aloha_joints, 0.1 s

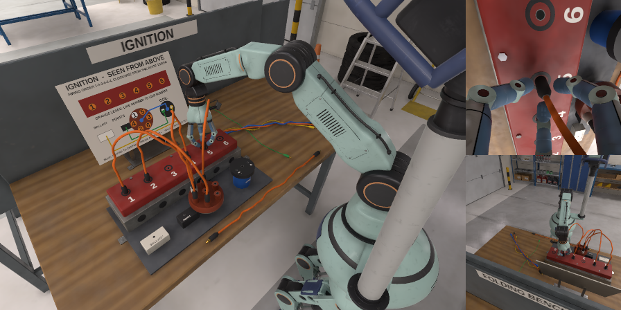R joints -2 41 67 8 75 -140, 561 56 981, -19 13 -97, -74 63 23, 28, tips 0 -22 147, 19 11 146, -19 12 146. Torso joints 275. Base. Camera 31 580 1621, 43 -58 -69, -80 -60 1
[-0.038, 0.711, 1.166, 0.134, 1.315, -2.443, 0.20, 0.000, -0.022, 0.147, 0.019, 0.011, 0.146, -0.019, 0.012, 0.146, 0.275, 0.000, 0.000, 0.000]

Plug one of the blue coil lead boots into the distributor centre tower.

[-0.029, 0.718, 1.105, 0.132, 1.371, -2.444, 0.20, 0.000, -0.022, 0.147, 0.019, 0.012, 0.146, -0.018, 0.011, 0.146, 0.275, 0.000, 0.000, 0.000]
